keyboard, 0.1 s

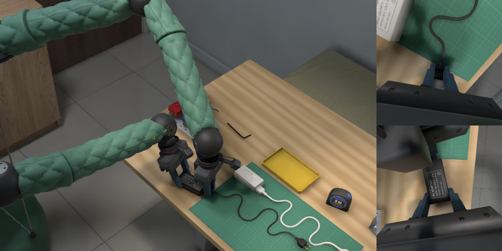R 32 1289 1055, 33 92 -20, -51 0 -86, 45. L 118 1286 1014, 9 100 -5, -49 0 -87, 21. Camera 1310, 3 70 71, 100 -4 0

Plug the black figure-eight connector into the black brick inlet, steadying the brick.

R> x10 L> a1 w1 x21
